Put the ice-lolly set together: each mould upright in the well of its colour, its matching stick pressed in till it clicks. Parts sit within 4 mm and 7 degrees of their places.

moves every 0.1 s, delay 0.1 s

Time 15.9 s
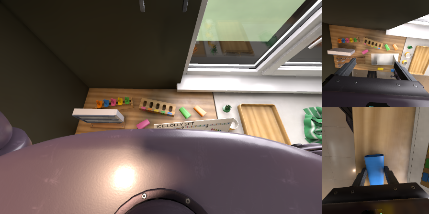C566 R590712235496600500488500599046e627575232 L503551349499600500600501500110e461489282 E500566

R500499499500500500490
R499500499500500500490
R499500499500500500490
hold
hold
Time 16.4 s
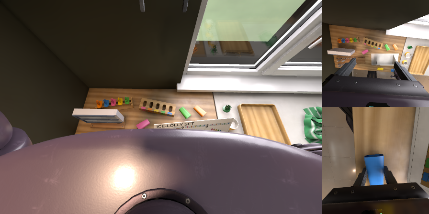C566 R590712235496600500488500599045e627574232 L503551349499600500600501500110e461489282 E500566

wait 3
R499491499500500501500
R497481500498500504500 L499499498500500500460
R493472504496501509500 L499494498500502499460
R487465508494501514500 L499489498501504497460
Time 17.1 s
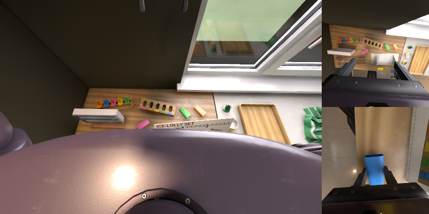C566 R589709235494600498488501599045e628571233 L503551349499600500600501500110e461489282 E500566

R483457512492501516500 L499492498502509494500
R480452516492501516500 L498499497502513492463
R477450518493501515500 L498505495502514490500e461499507
R477450520495502514500 L499509494503515490500
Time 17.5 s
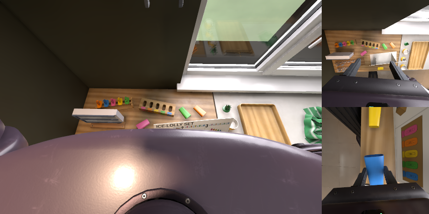C566 R583691241472595489489508599045e631555238 L503549348507600502599493487076e453488283 E500566

R477451522495502514500 L500511493504515490500
R477453523495501513500 L501514492504515489500
R476454525496501512500 L501518491504515489500
R475455527497502512500 L501521490505514489500
